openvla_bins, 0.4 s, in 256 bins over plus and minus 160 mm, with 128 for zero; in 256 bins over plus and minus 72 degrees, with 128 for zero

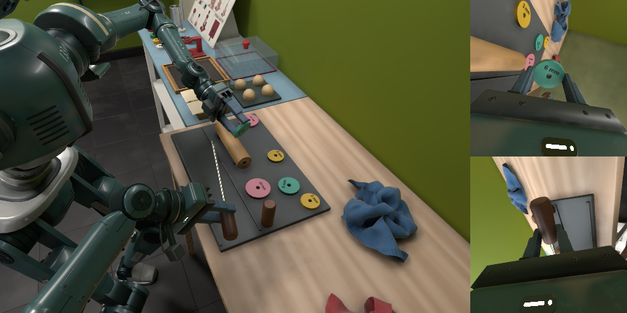R -23 123 649, 73 21 65, -60 65 47, 29. L 12 -83 832, 64 73 -23, 27 -49 -83, 57. Base. Camera 655, 1 -72 -70

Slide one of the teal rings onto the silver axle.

128 128 121 132 137 122 41 116 131 118 128 151 129 110 128 128 128
